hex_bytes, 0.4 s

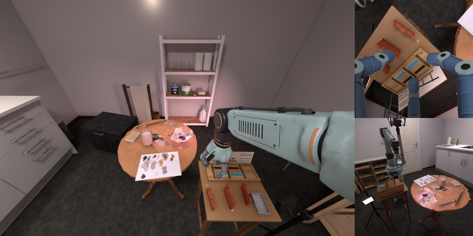R 159 466 294, 0 100 0, -21 0 98, 51, tips 0 -40 147, 26 15 147, -26 15 147. Base. Head 23 35. Camera 693, 0 58 82, 100 0 0

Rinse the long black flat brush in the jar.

52290B80A7F97F9A17C4080086B7F47BD7D97E78437D97E7800800800800800
